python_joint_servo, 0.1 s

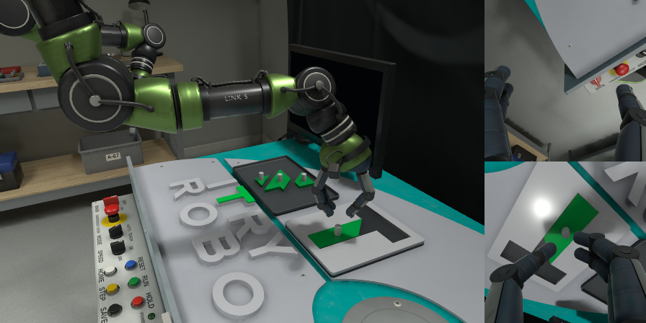R joints 57 7 83 -27 -60 -134, 312 -649 75, 0 1 -100, 8 100 1, 21, tips 0 -19 145, 12 18 147, -12 18 147. L joints -29 42 39 20 -115 32, 544 -78 134, 0 0 -100, -100 0 0, 126, tips 0 75 145, 12 -74 147, -12 -74 147. Torso joints 769. Camera -307 -676 459, 85 31 -42, 32 -95 -5
right.servo_j([0.989, 0.126, 1.445, -0.472, -1.042, -2.346])
right.gripper.move(0.021)
right.move_thumb(0.000, -0.019, 0.145)
right.move_index(0.012, 0.018, 0.147)
right.move_middle(-0.012, 0.018, 0.147)
left.servo_j([-0.508, 0.733, 0.674, 0.354, -2.015, 0.561])
left.gripper.move(0.126)
left.move_thumb(0.000, 0.075, 0.145)
left.move_index(0.012, -0.074, 0.147)
left.move_middle(-0.012, -0.074, 0.147)
torso.move(0.769)

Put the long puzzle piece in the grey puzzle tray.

right.servo_j([0.996, 0.125, 1.447, -0.472, -1.038, -2.353])
right.gripper.move(0.020)
right.move_middle(-0.012, 0.019, 0.147)
